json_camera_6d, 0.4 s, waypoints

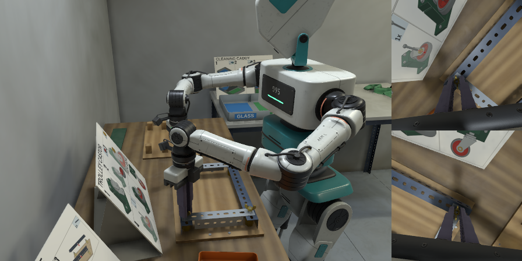R -61 124 1317, 2 91 41, -43 -36 83, 14. L -31 244 1044, 2 91 41, 58 -34 74, 15. Base. Camera 728, -2 -91 -41
{"right": {"position": [-0.061, 0.124, 1.317], "rotation": [-0.904, 0.189, -0.383, -0.427, -0.362, 0.829], "gripper": 0.014}, "left": {"position": [-0.031, 0.244, 1.044], "rotation": [-0.814, -0.224, 0.536, 0.580, -0.340, 0.740], "gripper": 0.015}, "base": [0.000, 0.000, 0.000]}

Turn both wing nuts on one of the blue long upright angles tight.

{"right": {"position": [-0.061, 0.124, 1.317], "rotation": [-0.984, 0.090, -0.155, -0.178, -0.398, 0.900], "gripper": 0.000}, "left": {"position": [-0.031, 0.244, 1.044], "rotation": [-0.538, -0.335, 0.774, 0.843, -0.232, 0.486], "gripper": 0.000}, "base": [0.000, 0.000, 0.000]}
